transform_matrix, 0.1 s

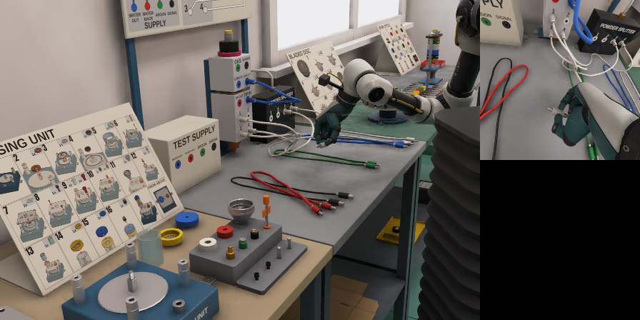R 361 -337 82, 16 33 -93, 39 -89 -25, 2, tips 18 33 107, 18 56 110, 7 45 62, -10 43 56, -22 42 51. Base. Camera 698 1011 548, -6 -94 -34, -100 8 -4
matrix: 0.907 0.387 0.164 0.361 0.319 -0.888 0.332 -0.337 0.274 -0.249 -0.929 0.082; gripper: 0.002; thumb: 0.018 0.033 0.107; index: 0.018 0.056 0.110; middle: 0.007 0.045 0.062; ring: -0.010 0.043 0.056; little: -0.022 0.042 0.051
base: 0.000 0.000 0.000

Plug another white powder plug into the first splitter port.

matrix: 0.965 0.169 0.200 0.340 0.118 -0.963 0.242 -0.377 0.233 -0.210 -0.949 0.083; gripper: 0.000; thumb: 0.021 0.058 0.090; index: 0.025 0.032 0.090; ring: -0.011 0.044 0.056; little: -0.021 0.042 0.051
